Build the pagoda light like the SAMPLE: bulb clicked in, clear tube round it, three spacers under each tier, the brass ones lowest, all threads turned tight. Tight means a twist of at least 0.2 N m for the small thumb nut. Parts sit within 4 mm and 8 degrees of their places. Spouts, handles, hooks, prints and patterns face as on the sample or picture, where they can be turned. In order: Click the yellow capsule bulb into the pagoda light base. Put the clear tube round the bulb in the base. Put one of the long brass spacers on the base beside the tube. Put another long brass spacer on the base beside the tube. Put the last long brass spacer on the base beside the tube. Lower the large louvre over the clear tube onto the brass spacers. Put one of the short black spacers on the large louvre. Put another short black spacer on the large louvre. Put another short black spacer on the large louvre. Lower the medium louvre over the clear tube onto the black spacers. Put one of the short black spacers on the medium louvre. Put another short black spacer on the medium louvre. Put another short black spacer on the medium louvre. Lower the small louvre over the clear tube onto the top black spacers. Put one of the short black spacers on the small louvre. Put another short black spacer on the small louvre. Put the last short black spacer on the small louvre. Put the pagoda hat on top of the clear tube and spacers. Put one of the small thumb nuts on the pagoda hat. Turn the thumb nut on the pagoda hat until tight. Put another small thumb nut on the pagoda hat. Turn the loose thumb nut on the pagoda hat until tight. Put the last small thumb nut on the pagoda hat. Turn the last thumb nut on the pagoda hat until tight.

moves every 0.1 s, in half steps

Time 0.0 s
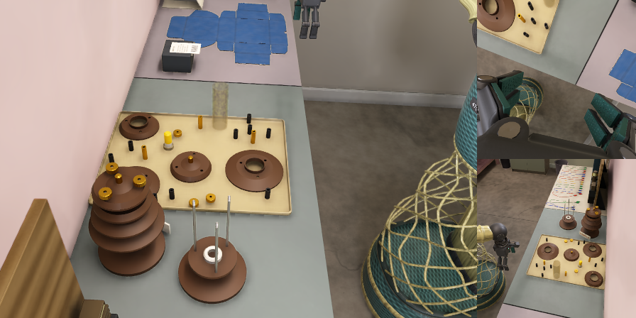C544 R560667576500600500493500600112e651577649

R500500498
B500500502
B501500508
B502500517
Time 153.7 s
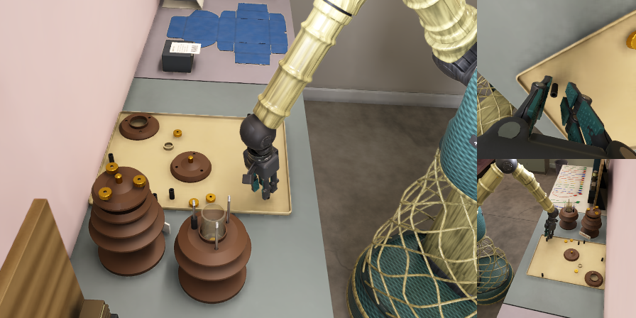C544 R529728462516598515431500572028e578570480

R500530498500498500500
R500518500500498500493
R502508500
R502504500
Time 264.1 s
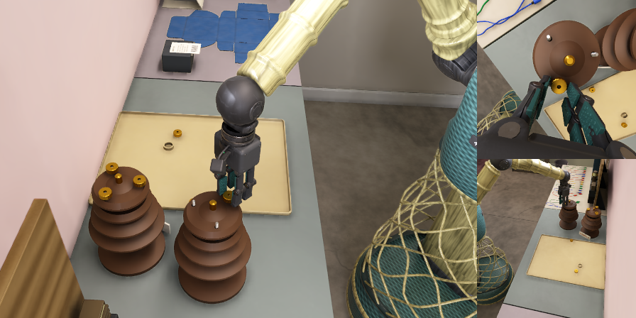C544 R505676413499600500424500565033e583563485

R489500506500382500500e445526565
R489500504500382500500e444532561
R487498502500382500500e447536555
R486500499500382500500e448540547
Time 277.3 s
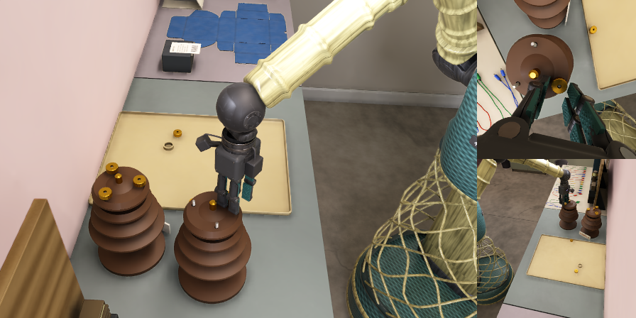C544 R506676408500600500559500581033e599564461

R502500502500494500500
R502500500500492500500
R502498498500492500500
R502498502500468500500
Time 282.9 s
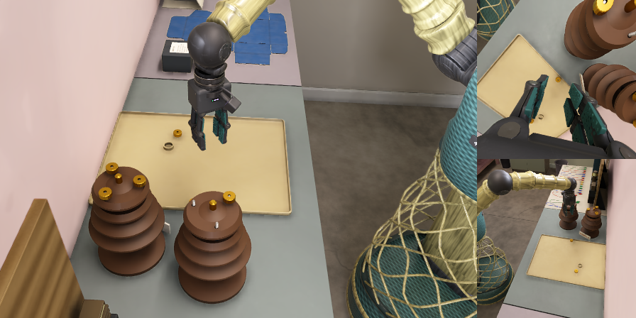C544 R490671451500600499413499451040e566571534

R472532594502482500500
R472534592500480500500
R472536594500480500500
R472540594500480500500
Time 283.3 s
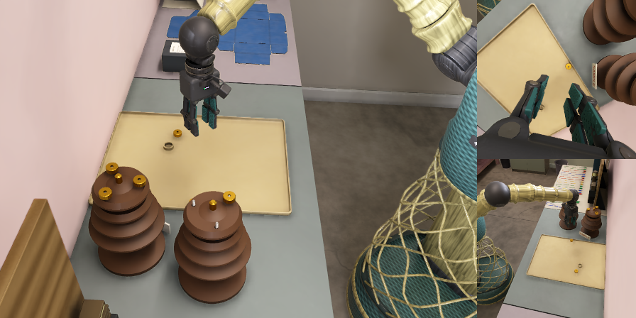C544 R484678472500600500421500439040e564577550

R470542592502480500500
R471544590502480500500e490538563
R473546589500480500500
R473550591500480500500
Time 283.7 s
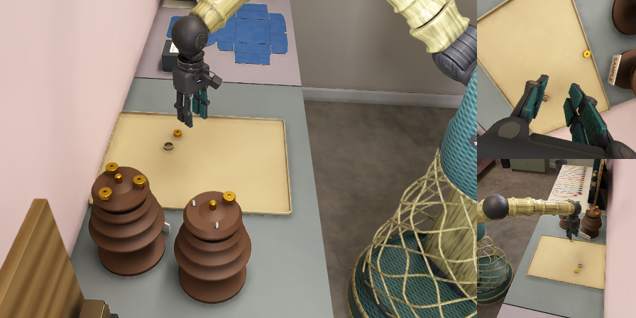C544 R477688492500600500432500427040e562585564

R474552587502480502500
R474556583502480502500
R477560581500482500500e493548550
R477564581500484500500e491552547
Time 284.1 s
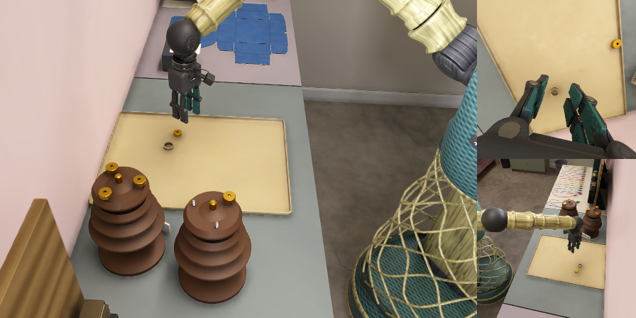C544 R472701511500600500443500418040e561594575

R478570575500484500500e491550537
R480576565502484500500e489550528
R484580552502486502500
R489580539500490502500
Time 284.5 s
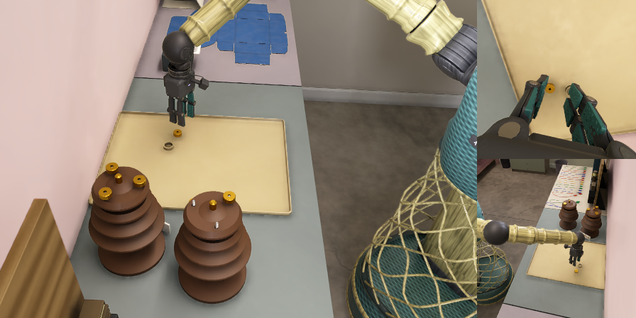C544 R467718525500600500453500412040e558605581

R494562523500494500500
R499538508
R502516498
R505504497
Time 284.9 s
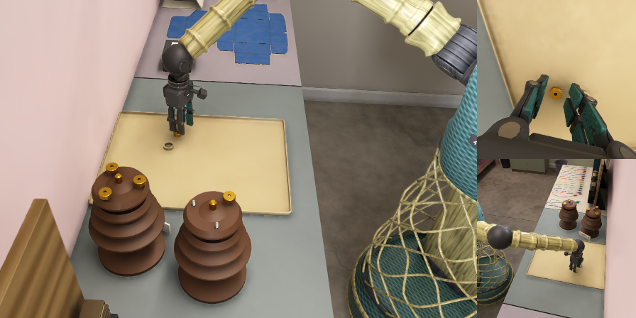C544 R466728529500600500456500410040e556610581

R502498498
R500500500
hold
hold
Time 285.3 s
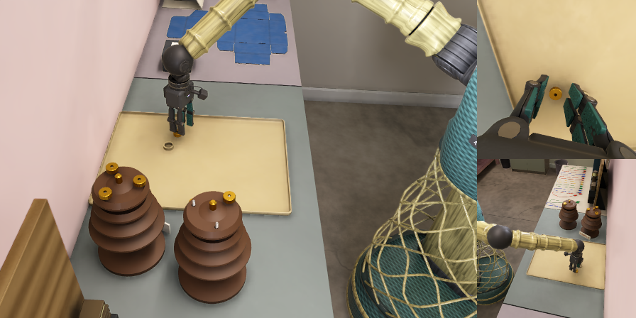C544 R466728529500600500455500410040e556610581

hold
hold
R502498498
hold
R502496498
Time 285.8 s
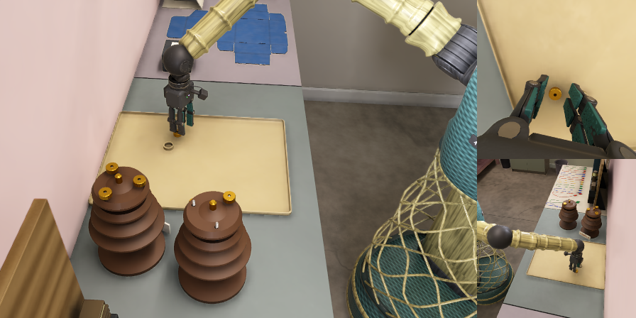C544 R466728528500600500456500410040e556610581

hold
R500498498
hold
R500504498
R498508500
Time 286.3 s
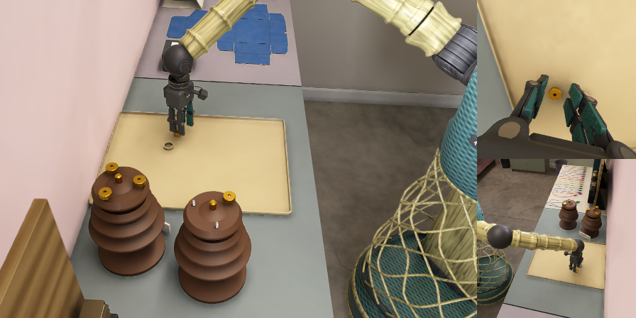C544 R466728528500600500455500410040e556610581

R496520499
R498532500
R500534500
R500524500
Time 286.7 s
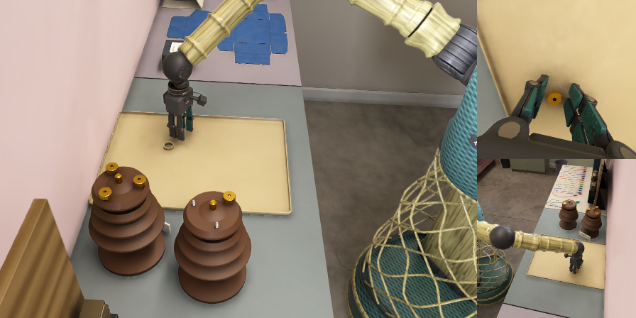C544 R465734528500600500456500410040e554613579

R500512498500500502493
hold
R502500500
hold
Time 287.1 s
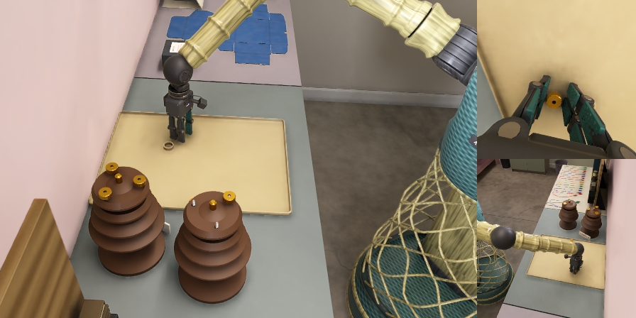C544 R465736528500600500456500410033e553614579

R500500500500500500487
hold
hold
hold
R502498498500500500494
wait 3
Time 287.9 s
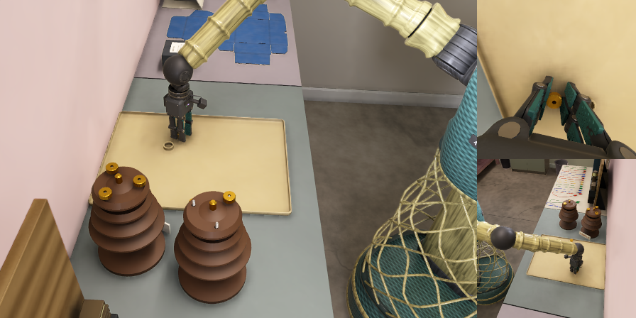C544 R465736528500600500456500410025e553614579

R500484498
R501464496500498500500
R505436487500496500500e515476509
R509416473502494500500e517466505
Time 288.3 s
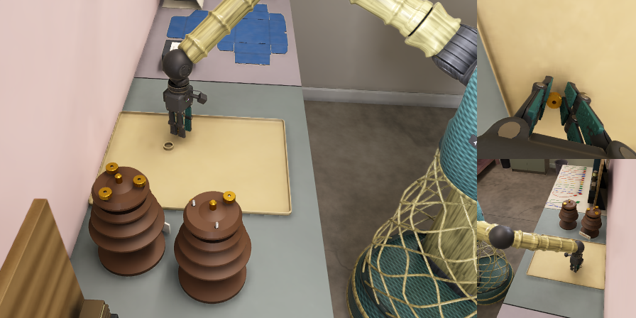C544 R465729527500600499457499410025e555611580

R513408454502490500500
R516412436500486500500
R520422426500484498500
R521428421500484498500
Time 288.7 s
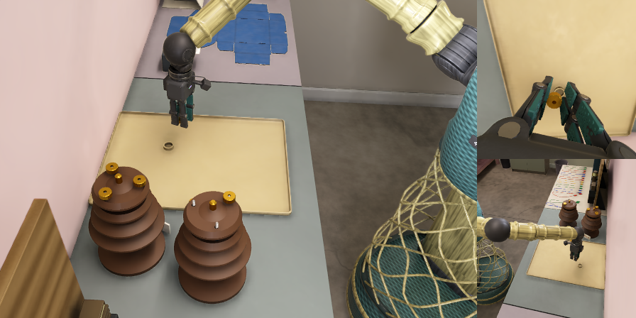C544 R469710515499600500466500406025e558601577

R522434417500482500500
R523436411500482500500e501470464
R525442411500482500500
R523446409500480500500
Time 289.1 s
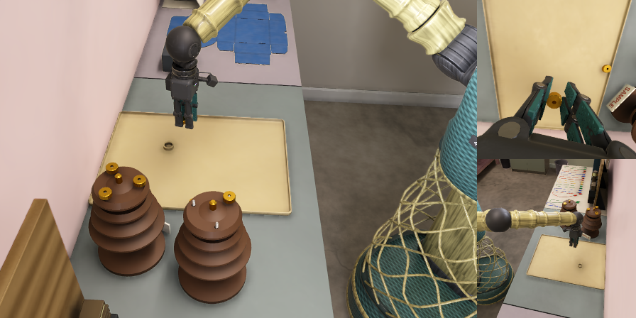C544 R473697496499600500479500402025e558594569

R524450407500478500500
R526452405500480500500
R526454403498480500500e495482450
R524454403498478500500e494486448
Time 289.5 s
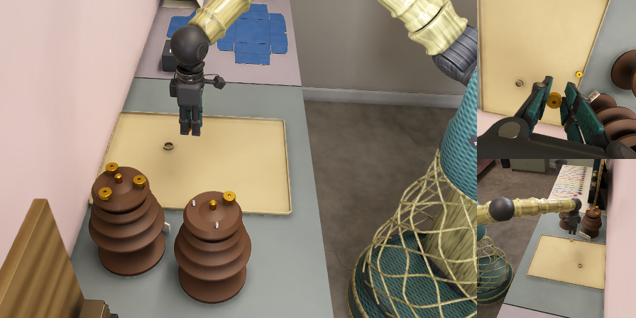C544 R479686476499600500494500400025e558588557

R524458403500478500500e494486444
R524458403500480500500
R527460401500480500500
R527464401500478500500
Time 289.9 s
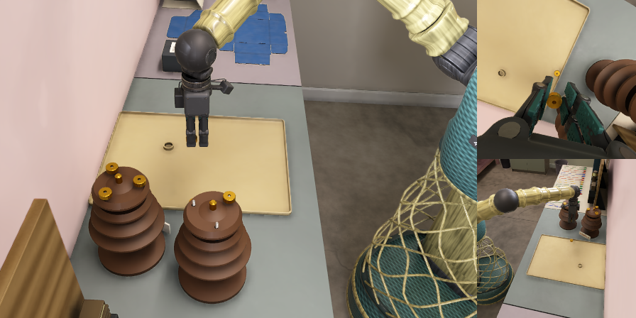C544 R483678457499600500508500400025e557585543

R527466401498478500500
R525466399498480500500
R527470399500482500500e497500430
R527474397500482500500
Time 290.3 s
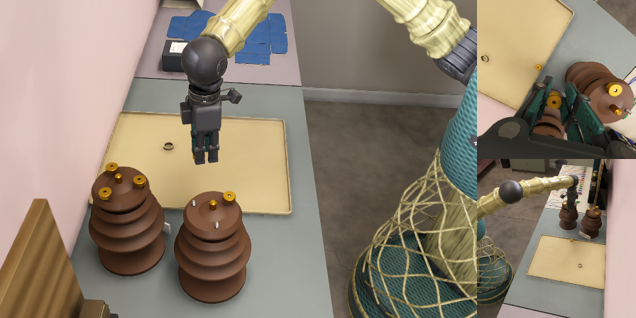C544 R490670433500600500526500403025e556584528

R525476399500482500500
R525478399500482500500
R527484397498484502500
R527490397498486502500
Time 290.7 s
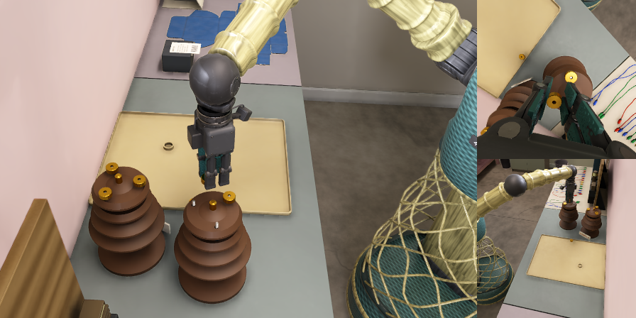C544 R495665410499600500538500408025e557584510

R526506405500488500500
R522520417500492500500
R512530449e495524460
R503528482
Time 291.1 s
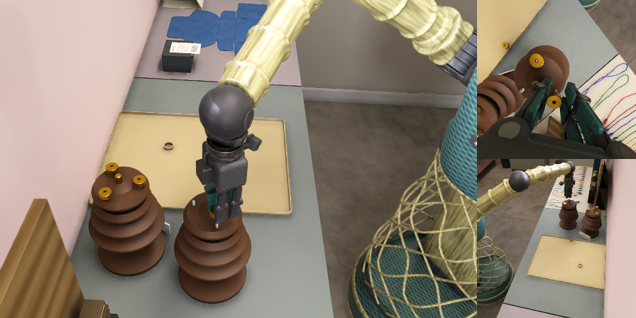C544 R499669393499600501544501410025e558589495

R502518500
R502506502
R502500498500498500500
hold
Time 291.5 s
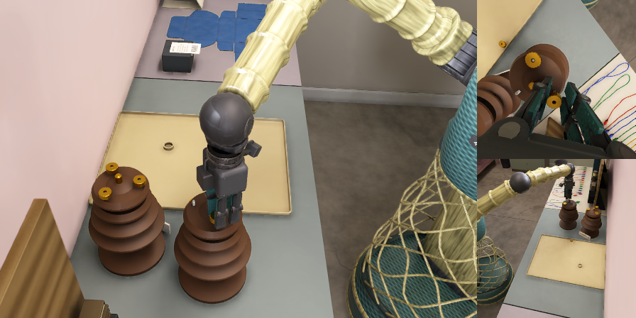C544 R500671393499600500544500410025e557590495

hold
hold
hold
hold
R500500502
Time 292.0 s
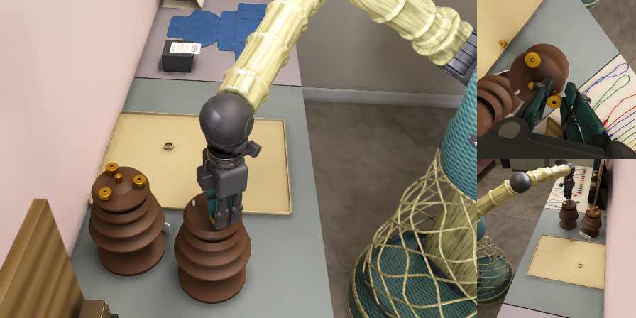C544 R500672393500600500544500410025e557590495

hold
hold
hold
R502500500
R502504500
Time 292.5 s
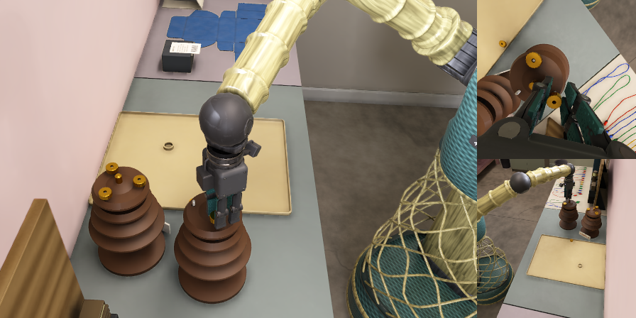C544 R499672393500600500544500410025e557590496

R502508502
R502510500
R502510500
R502508500
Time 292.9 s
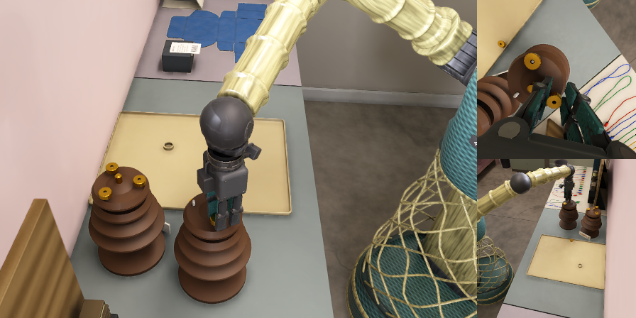C544 R500674394500600500544500410025e556590496

R500508500
R500510500
R502510500
R502510500
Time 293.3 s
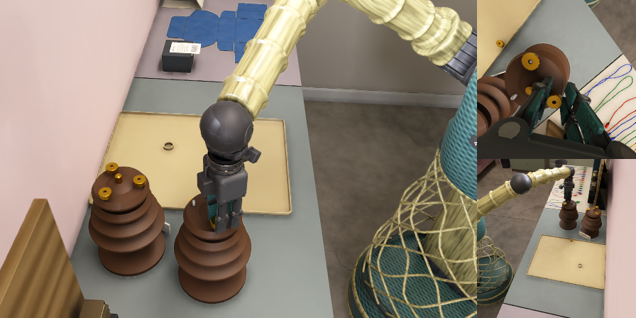C544 R500676393499600500545500410025e556591496

R502510500
hold
R500500500500500500500
hold
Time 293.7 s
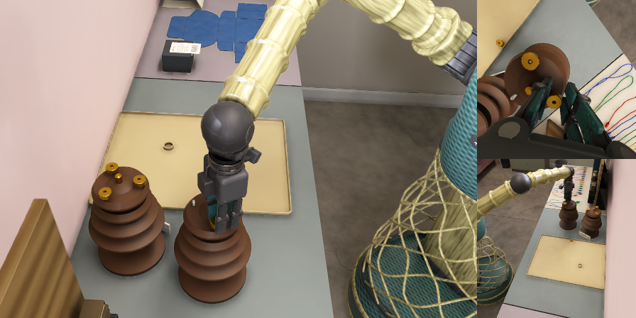C544 R500676393499600500545500410025e556591496

hold
hold
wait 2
R502502500500510500500
R502502498500524500500
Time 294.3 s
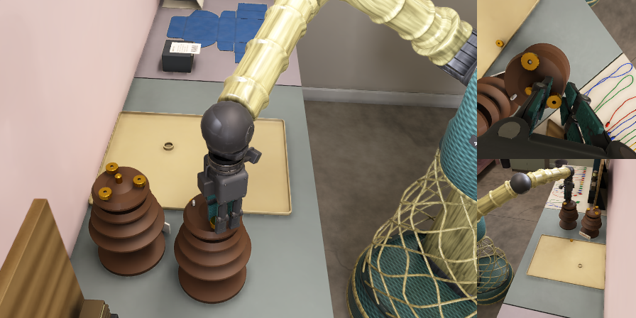C544 R500676393499600500542500409025e556590496

R503502494500558498500
R504502491500590498500
R502502488500608500500
R498502487500612500500e526480460
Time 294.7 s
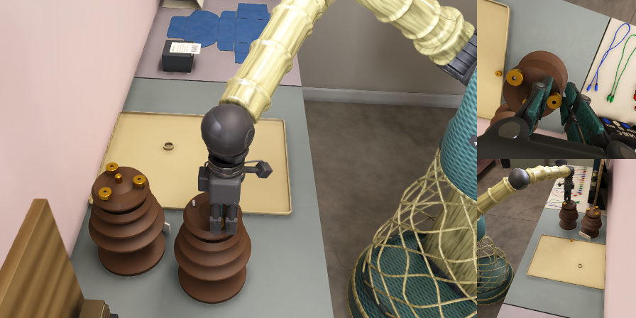C544 R500676391499600500485500401025e561586490

R496502487500614500500e526484460
R492502488500614500500
R490502490500614500500
R487502493500618500500
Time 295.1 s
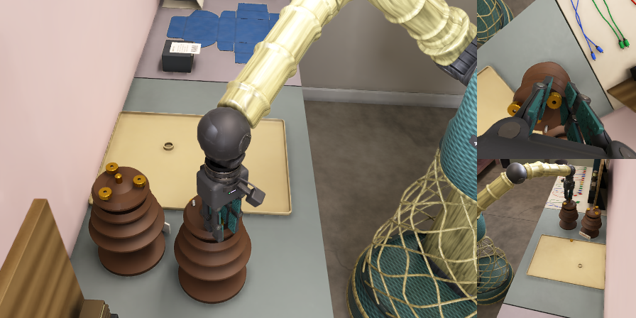C544 R498676389500600500415500447025e567583481

R487502495500618500500
R484502499500618500500
R486504501502618500500
R485504505502618500500e527494462
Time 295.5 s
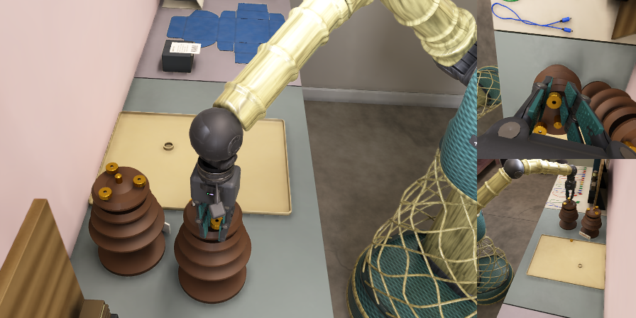C544 R495676389500600500406500533025e574581472

R486502508502618502500e527494466
R488502510500618502500e531492465
R492502513500618502500e534490460
R493502513502616502510e536490462
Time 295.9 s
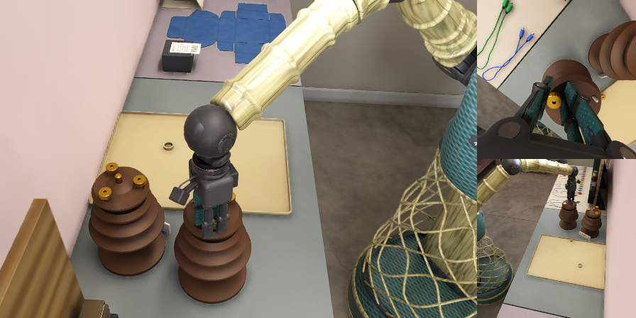C544 R493676391500600499466501594025e580579465

R496502509502582500508e524496472
R497502504502526500500
R499500496502464502500
R504500491500414502500
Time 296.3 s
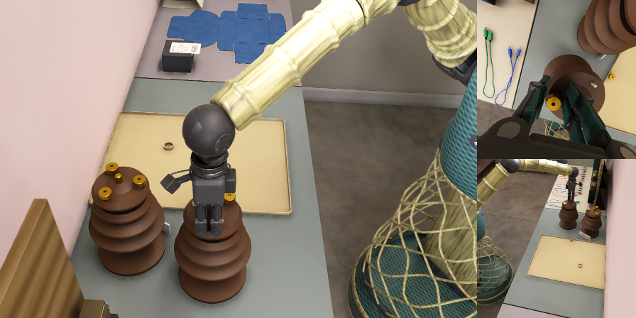C544 R493676392500600500490500599033e582579462

R507500487500388500500
R508500487500382500500
R510500490500382500500
R514498492500380500500
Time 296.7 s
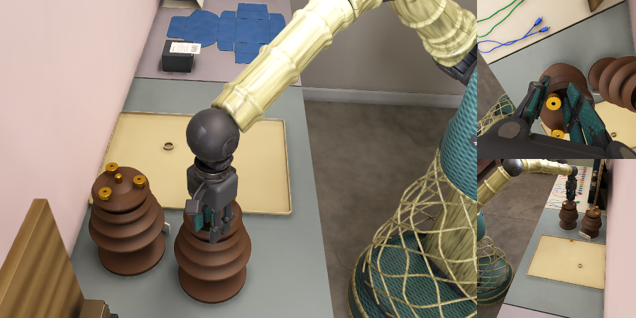C544 R494677389499600500418499557033e575580469

R515498495500382500500
R514500499500382500500
R514500501500382500500
R515500505500382500500
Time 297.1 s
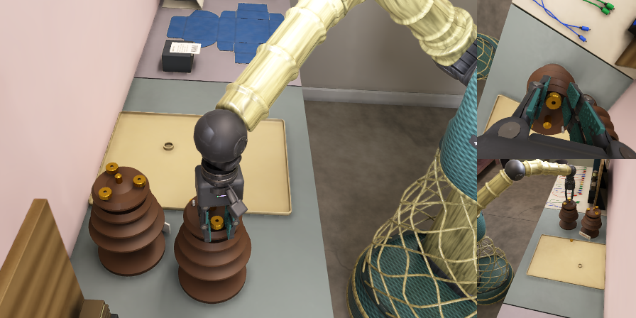C544 R497676388499600500404499471033e569582478

R515500509500384500500e467516547
R510498510500386500500e467518547
R508498512500388498500e468520543
R506498513500388498500e470522541
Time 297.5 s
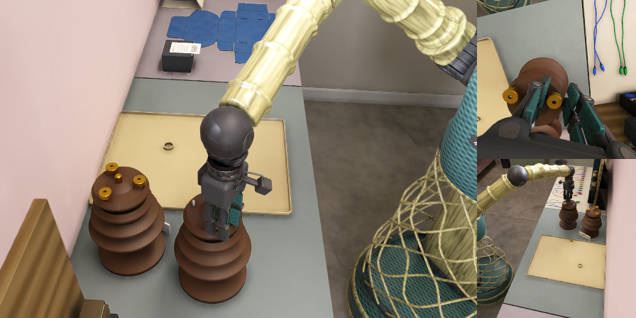C544 R500676391499600500460500408033e562585488

R504502513500388500500e470524539
R499500514500390500500e473526538
R498500512500408500488e476522528
R499502504500456500500e490512512
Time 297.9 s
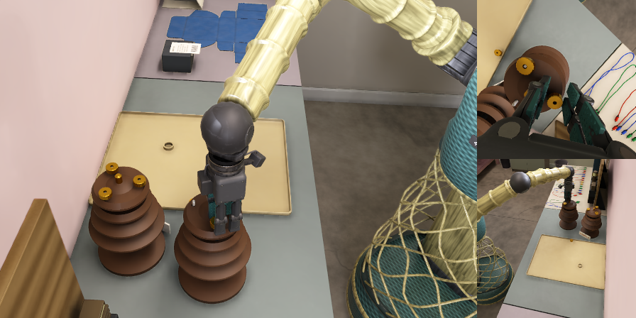C544 R500676394499600500537500407033e557590495

R503498496500512500500
R503498493500564500500
R502498488500596500500
R501498486500610500494e525478462
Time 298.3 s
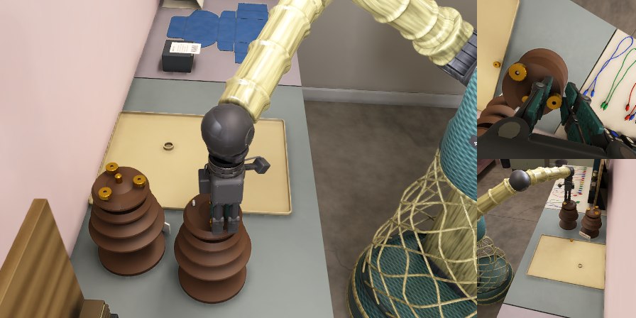C544 R500676392499600500501500400026e559588492

R498498487500612500500e525480462
R494498489500614500500e528480459
R492498490500614500500e531482457
R489500492502614502500e531484455
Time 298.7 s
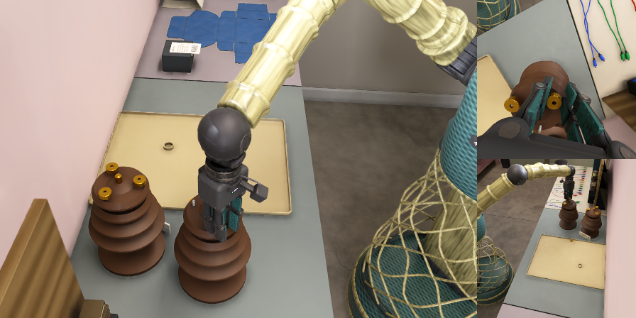C544 R499676389500600500433500426026e565584483

R487500493502616502500
R484500497500618500500
R486498499500618502500
R485500503502618502500
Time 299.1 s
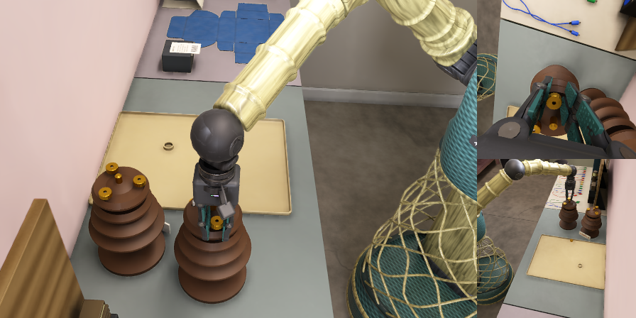C544 R496676388500600499401500516026e572581474

R485500505502618500500
R486500508502616500500
R490498510502618502500
R492498513502618502500
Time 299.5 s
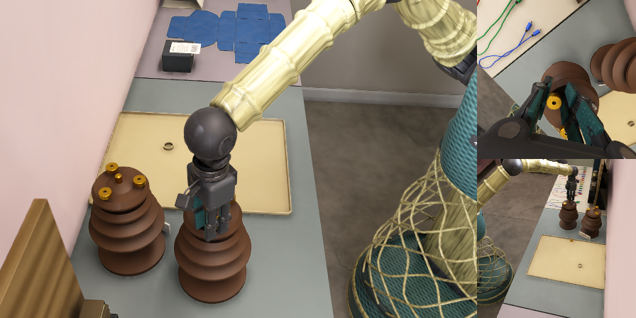C544 R494677390500600500450501587026e578580466

R495498513502614502500e532490469
R496498509502578502500e522494480
R497498504502532502500
R498498502
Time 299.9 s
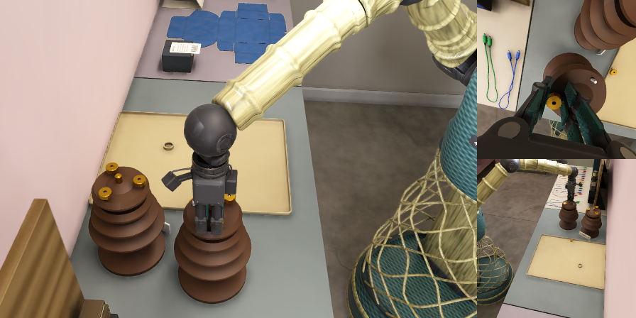C544 R493677392500600500505500600026e583578461

R498498500500500500500
hold
R498498500500498500510
R498498500500490502507
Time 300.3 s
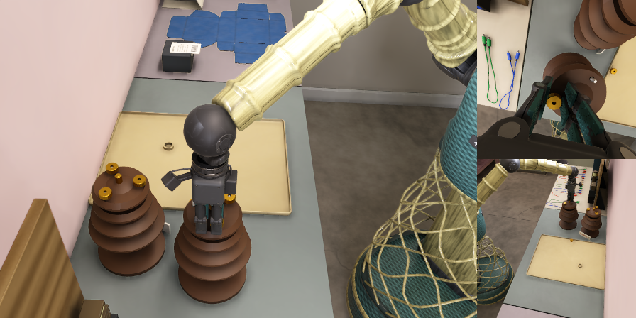C544 R493677392500600500506500600030e583579461

R500498498500480502500
R503500493500446500500
R504500489500406500500
R506500489500386500500
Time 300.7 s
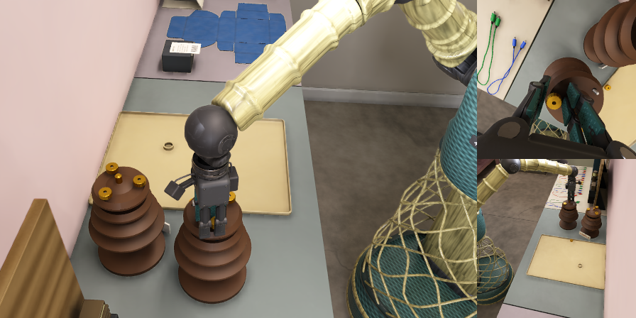C544 R493676391499600500466500594033e580579465

R510500490500382500500
R512500490502382500500
R514500490502384500500
R515500495500382498500
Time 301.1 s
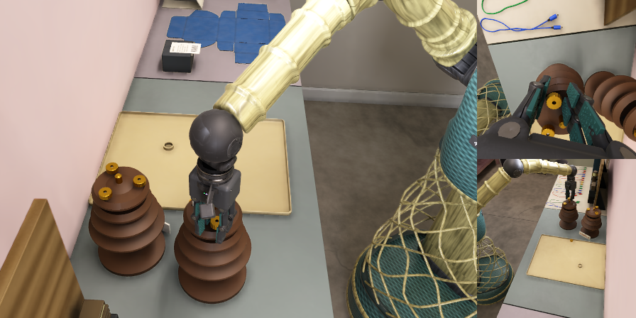C544 R496677388499600501406499533033e573581472

R514498499500382498500
R516498503500382500500
R515500505500382500500
R513500508500384500500e466516549
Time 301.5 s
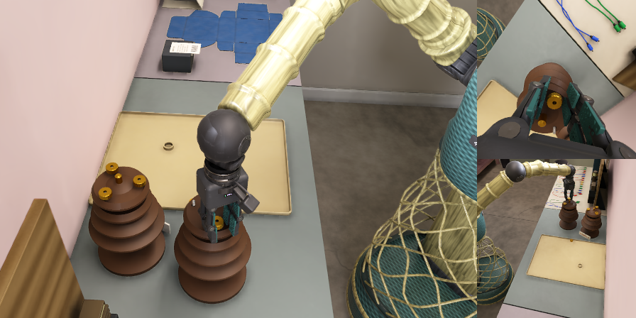C544 R499676389499600500415499447033e567583481

R510500512500386498500
R506500513500388498500
R506500511500388500500
R504500511500388500500
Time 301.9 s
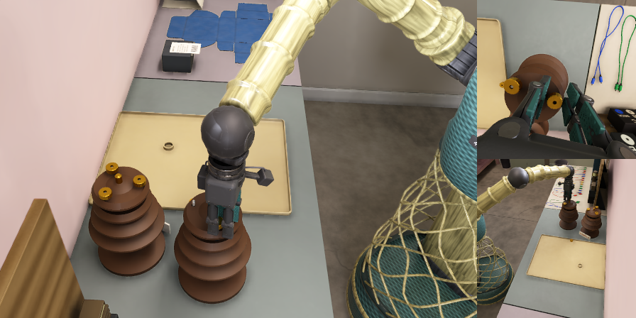C544 R500676391499600500485500401033e561587490

R499498514500392500500
R498498512500416498488
R499500504500468498500
R503500494500524500500e501498496
